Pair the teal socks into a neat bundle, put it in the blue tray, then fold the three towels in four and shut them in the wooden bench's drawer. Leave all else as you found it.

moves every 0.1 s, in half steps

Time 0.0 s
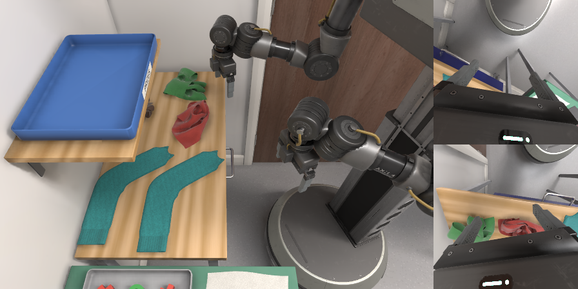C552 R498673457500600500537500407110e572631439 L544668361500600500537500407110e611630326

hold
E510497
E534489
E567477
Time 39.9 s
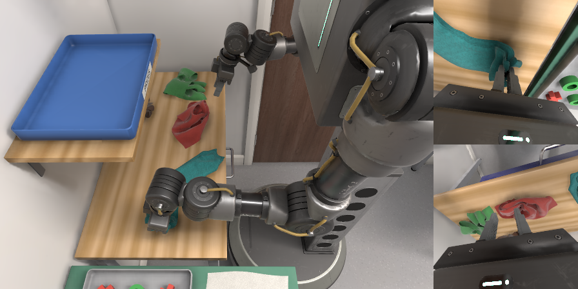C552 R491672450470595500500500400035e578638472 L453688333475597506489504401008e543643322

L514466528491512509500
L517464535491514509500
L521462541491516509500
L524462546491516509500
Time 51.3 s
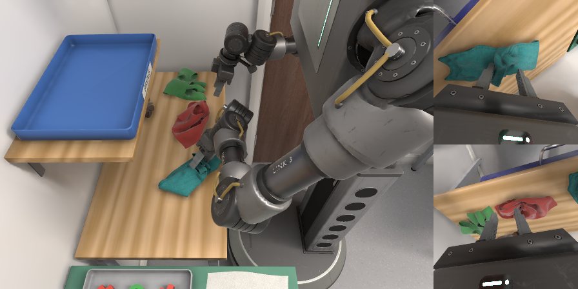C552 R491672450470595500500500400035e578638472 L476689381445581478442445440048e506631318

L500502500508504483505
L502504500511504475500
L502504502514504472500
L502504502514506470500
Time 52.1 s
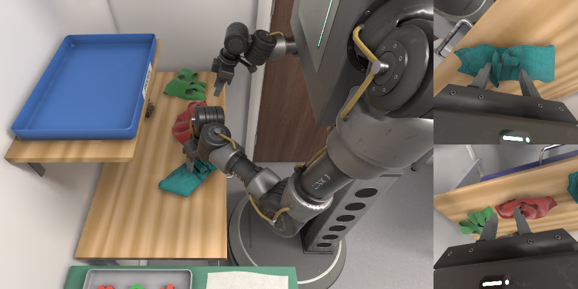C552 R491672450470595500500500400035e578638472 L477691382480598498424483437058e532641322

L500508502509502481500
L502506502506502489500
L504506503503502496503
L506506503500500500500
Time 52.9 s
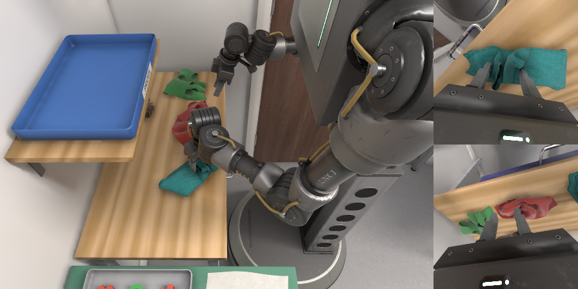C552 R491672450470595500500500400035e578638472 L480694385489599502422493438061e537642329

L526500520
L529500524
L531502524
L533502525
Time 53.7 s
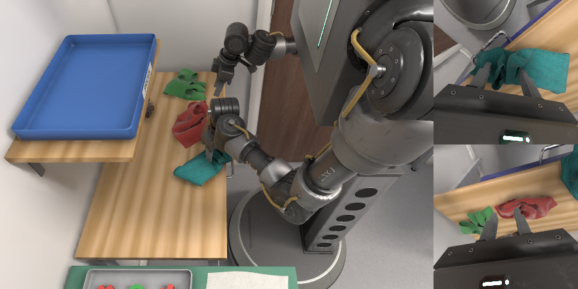C552 R491672450470595500500500400035e578638472 L493694395489599502422493438061e540642330

L522500517
L516502512
L511500510
hold
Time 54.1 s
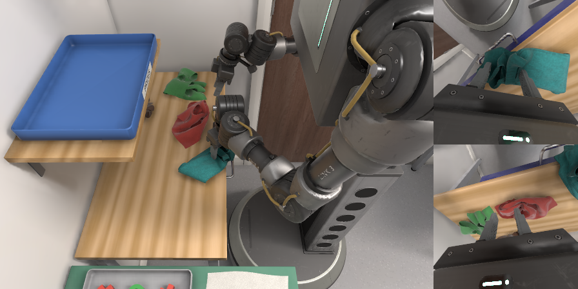C552 R491672450470595500500500400035e578638472 L496694397489599502422493438061e540642330

hold
hold
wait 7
L500492500
L500482498500498500500
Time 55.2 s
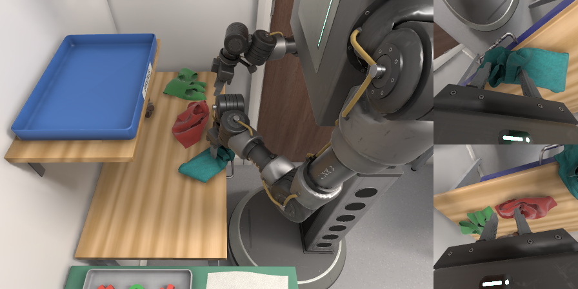C552 R491672450470595500500500400035e578638472 L496693397489599503422493438061e540642331

L500470498500498498500
L500464500502498498500
L498468500
L496476497500496498497
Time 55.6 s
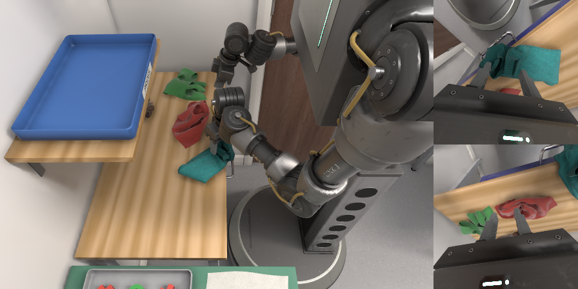C552 R491672450470595500500500400035e578638472 L496686397490599503423495437061e544642333

R500500500 L491486493502492498500
L484496486502486498500
L473502474505482497500
L462504467506480497500
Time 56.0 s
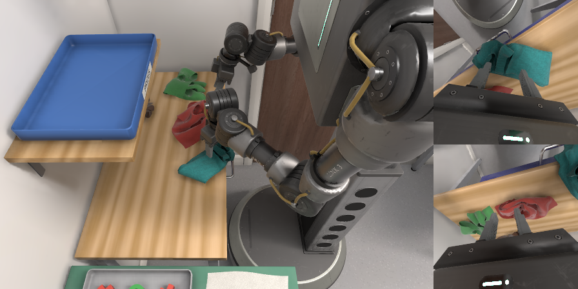C552 R491672450470595500500500400035e578638472 L491685393492600505430498429058e545642334

L457504460506478497500
L452504453505476497495
L448504451505476495500
L450504453505478497500
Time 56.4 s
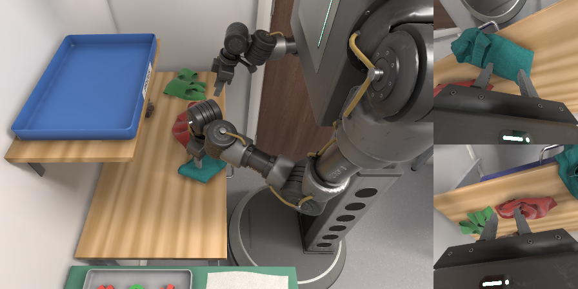C552 R491672450470595500500500400035e578638472 L481686383495600508443504418053e545642335

L470502470502486498500
L489500490e496502487
L498500498500498500500e496502483
L488502486502494500500e495502489
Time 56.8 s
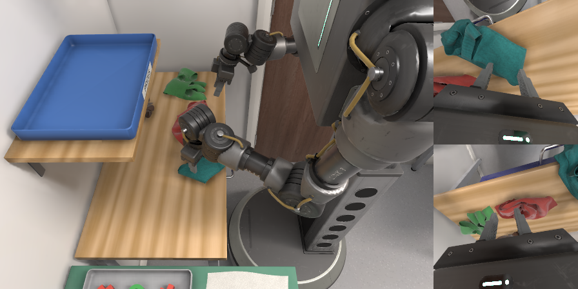C552 R491672450470595500500500400035e578638472 L478687380495599509447505415053e544642333

L473502472504486499497e494500499
L470502472505482497500
L479502479503484496500
L489502488502490498500
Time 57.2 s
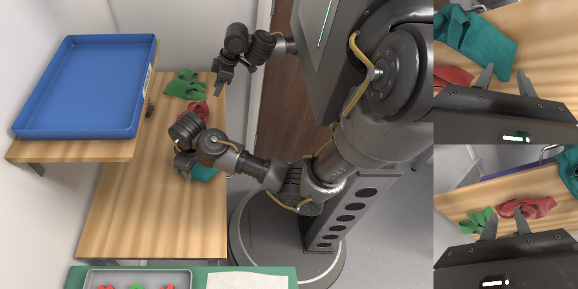C552 R491672450470595500500500400035e578638472 L473687375496599511458509410050e543642334

hold
hold
hold
hold
hold
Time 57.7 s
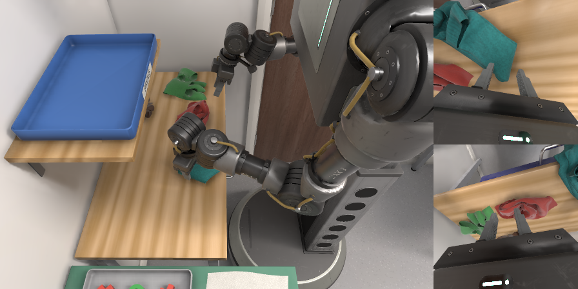C552 R491672450470595500500500400035e578638472 L472687375496599512458509410050e543642334

L500504500
L500508500
L502514498500498498500
L504518499500498498497
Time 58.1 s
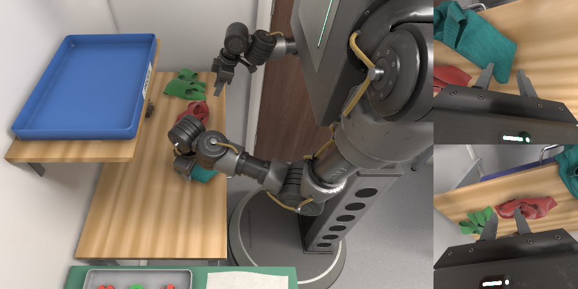C552 R491672450470595500500500400035e578638472 L473689375496599512459509409050e543642334

L504522499500498498500
L505524497
L505522497500498500500
L504520499500498498500
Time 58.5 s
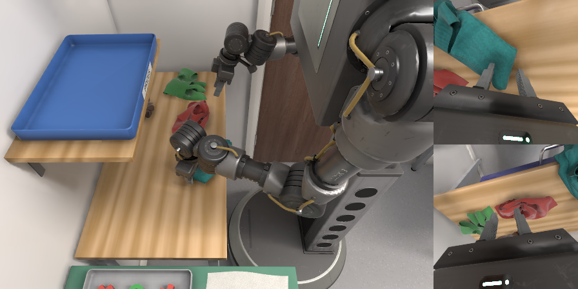C552 R491672450470595500500500400035e578638472 L474694374497599512460510409047e544642333

L502516498500498498500
L500510500
L502506498500498500500
hold
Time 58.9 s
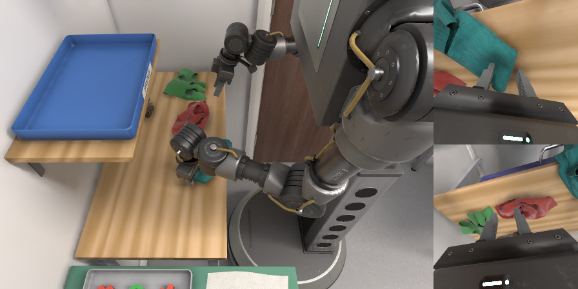C552 R491672450470595500500500400035e578638472 L474696374498599512461510408047e544642333

hold
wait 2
L500504500500500500494
L502504500502500498500
hold
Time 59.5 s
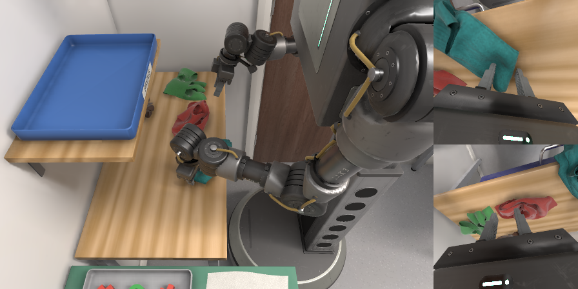C552 R491672450470595500500500400035e578638472 L474696375498599514462512408041e545642334

L500502500
L500502500498500500495
L500504500500500500500
L502504502502502500495
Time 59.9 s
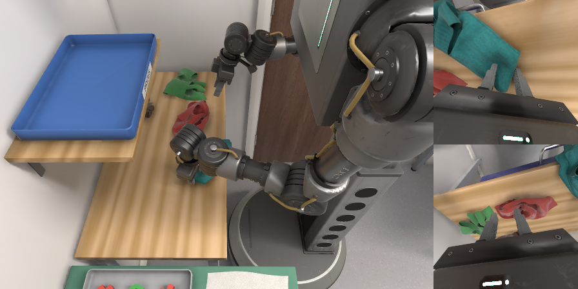C552 R491672450470595500500500400035e578638472 L474696375498599514462513408032e545642334

hold
L500504500500500500495
L500504500
L500504498498500500495
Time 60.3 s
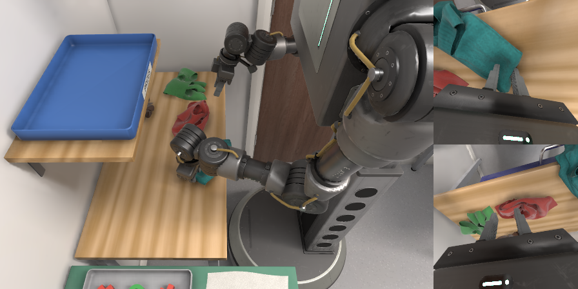C552 R491672450470595500500500400035e578638472 L474696375499599515461513409027e545642335

hold
L498504498500500500494
hold
L500506498498500500494
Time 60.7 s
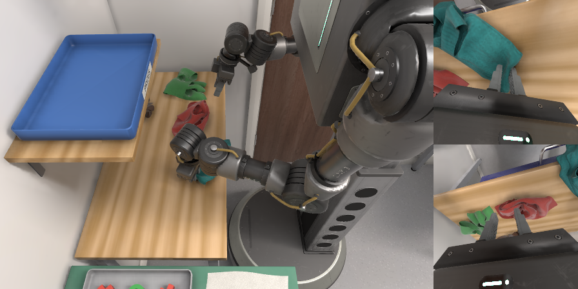C552 R491672450470595500500500400035e578638472 L474695375499599515461514409012e545642335

L500506498498500500500
L498506498500500500496
hold
hold
hold
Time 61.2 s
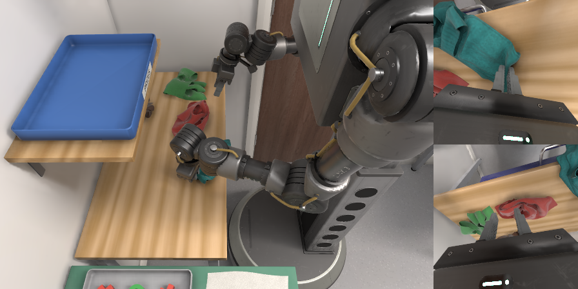C552 R491672450470595500500500400035e578638472 L474695375499599515461514409008e545642335

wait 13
Le488500496
L499502496498500500500e485500494
L497498492496500501500e479502489
L494494485496500501500e485504478
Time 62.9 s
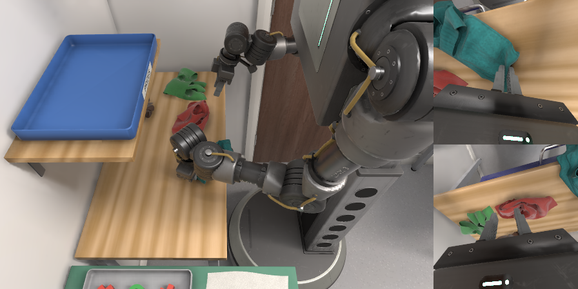C552 R491672450470595500500500400035e578638472 L474695374498599513461511409007e544642335

L491488481496500501500e484504470
L491486479e482504471
L491488475499500504500
L488488470503500505500
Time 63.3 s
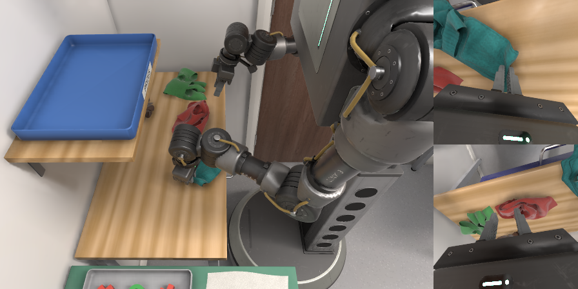C552 R491672450470595500500500400035e578638472 L472693370496599512461510409007e542643331

L481492473503500505500
L477494475501500504500
L473494472501500504500
L474496472503500505500
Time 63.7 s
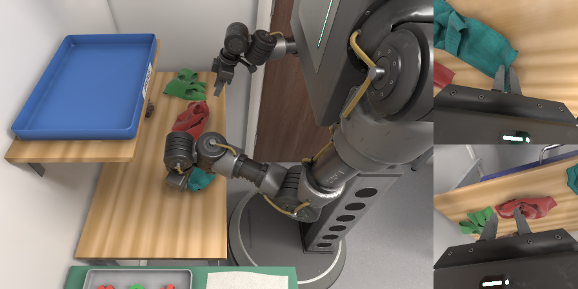C552 R491672450470595500500500400035e578638472 L467691364494599515460511409007e542642331

L473496474503500505500
L475496476501500504500
L477494479501500504500
L479496479
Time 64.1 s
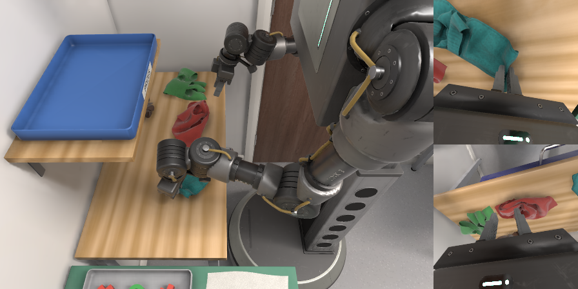C552 R491672450470595500500500400035e578638472 L461691359491598516460511409007e540642332

L482498481504500503500
L486498486
L491498493502500502500
L493498495
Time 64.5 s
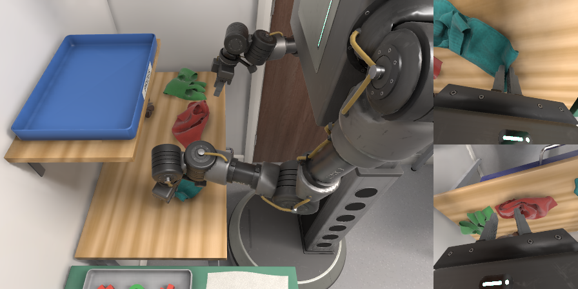C552 R491672450470595500500500400035e578638472 L459690357490598518460513409007e539642334

L496500497500500502500
hold
hold
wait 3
L500498500
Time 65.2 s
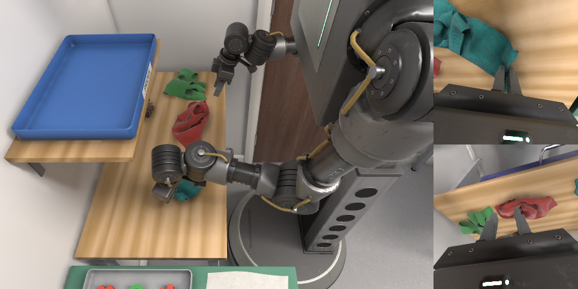C552 R491672450470595500500500400035e578638472 L458690357489598518459512409007e539642334

L502494500498502502500
L503486505495502503500
L507478507492502503500
L509472509489504505500
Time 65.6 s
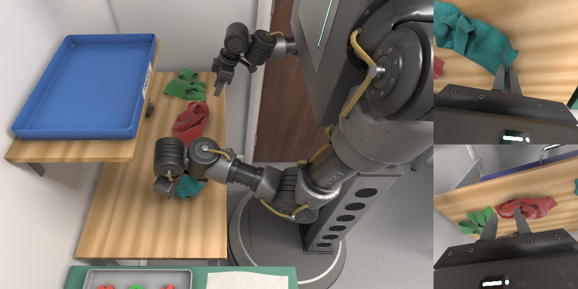C552 R491672450470595500500500400035e578638472 L459687358488598514458508410007e539642329

L509472511489504507500
L512474514489504505500
L514476516489508507500
L514476518489510509500
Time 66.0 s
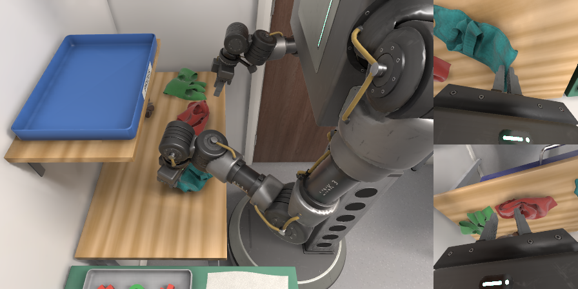C552 R491672450470595500500500400035e578638472 L461682361483598507455498411007e535642319

L516478518487510508500
L517478521487510508500
L519482523485512508500
L521484523485512508500
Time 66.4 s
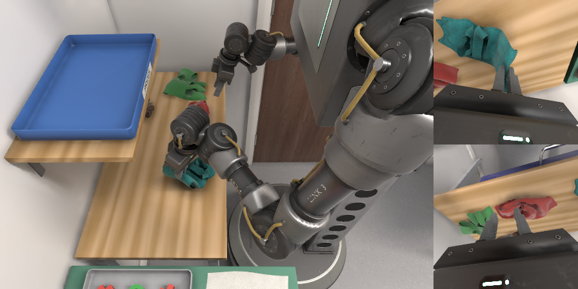C552 R491672450470595500500500400035e578638472 L466677365476597496448484416007e527640310

L521488523487512508500
L523492525487512508500
L523498525485512510500
L523502527484514512500
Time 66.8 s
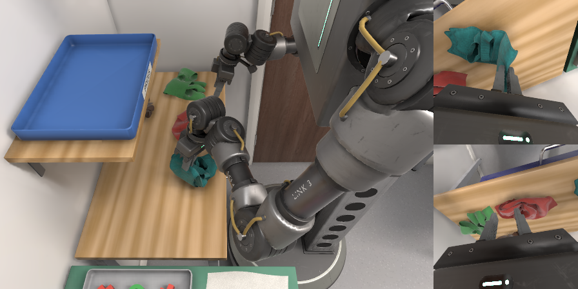C552 R491672450470595500500500400035e578638472 L471676371468594488442471424007e517636306

L523506527484514512500
L524510530484514512500
L526512530484514512500
L525514528484514512500
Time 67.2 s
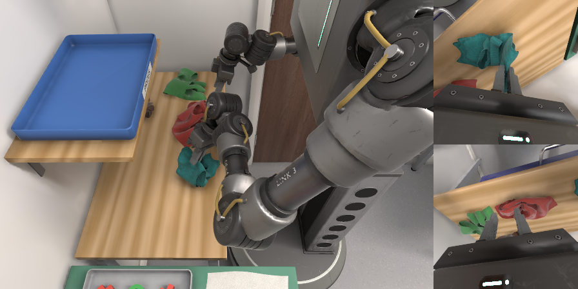C552 R491672450470595500500500400035e578638472 L476678377457588481439456434007e508632310

L523514525486512510500
L521516523486512510500
L517516521488512511500
L516518518488510511500
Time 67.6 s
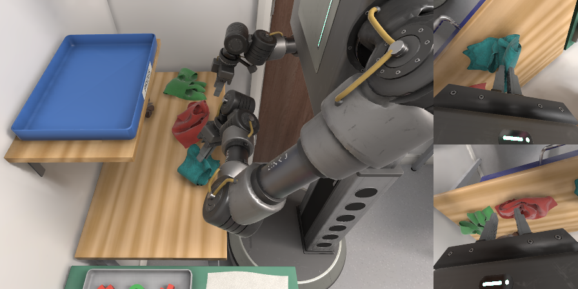C552 R491672450470595500500500400035e578638472 L480681381448582477437445444007e503629316

L518522519491508509500
L518526519491508509500
L516524518491510509500
L512522514491508507500
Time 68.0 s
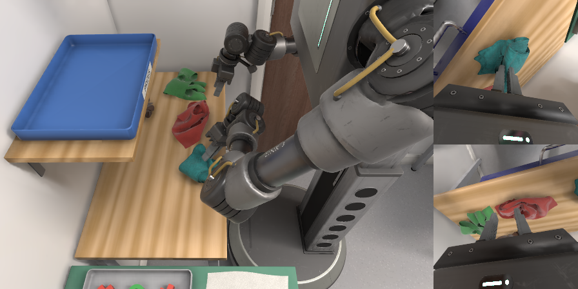C552 R491672450470595500500500400035e578638472 L483687385441577475438437453007e501628324

L509518509493508505500
L507512507495506505500
hold
hold
